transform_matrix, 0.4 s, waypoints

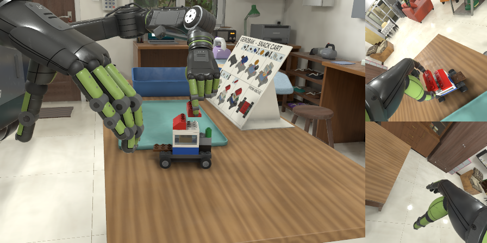R 402 -423 1046, 1 0 -100, 100 0 1, 96, tips 15 -12 123, 21 106 124, 4 106 125, -13 107 122, -28 104 102. L 525 59 946, 0 -1 -100, -8 100 -1, 39, tips 16 -10 125, 14 -84 125, 6 -45 62, -11 -42 56, -22 -42 51. Base. Camera 528 -783 1180, -4 95 -31, 100 4 2
right matrix: -0.001 1.000 0.008 0.402 1.000 0.001 -0.002 -0.423 -0.002 0.008 -1.000 1.046; gripper: 0.096; thumb: 0.015 -0.012 0.123; index: 0.021 0.106 0.124; middle: 0.004 0.106 0.125; ring: -0.013 0.107 0.122; little: -0.028 0.104 0.102
left matrix: -0.997 -0.081 0.004 0.525 -0.082 0.997 -0.006 0.059 -0.003 -0.006 -1.000 0.946; gripper: 0.039; thumb: 0.016 -0.010 0.125; index: 0.014 -0.084 0.125; middle: 0.006 -0.045 0.062; ring: -0.011 -0.042 0.056; little: -0.022 -0.042 0.051
base: 0.000 0.000 0.000

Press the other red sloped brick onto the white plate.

left matrix: -0.997 -0.082 0.004 0.525 -0.082 0.997 -0.006 0.059 -0.004 -0.007 -1.000 0.946; gripper: 0.024; thumb: 0.016 -0.025 0.123; index: 0.015 -0.070 0.125; middle: 0.006 -0.044 0.063; ring: -0.011 -0.043 0.056; little: -0.021 -0.041 0.052
